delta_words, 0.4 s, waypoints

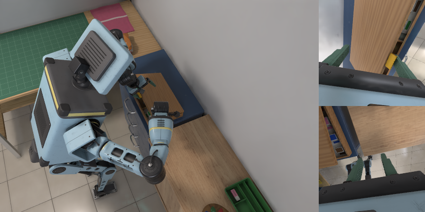R 22 1290 718, 0 100 1, 41 0 -91, 46. L -63 1289 979, 49 85 22, -77 53 -36, 110. Base. Camera 1445, 1 83 56, 100 -1 0

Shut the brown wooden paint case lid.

R right 0 L left 15 down 57 near 7 tipaway 0 B500500500
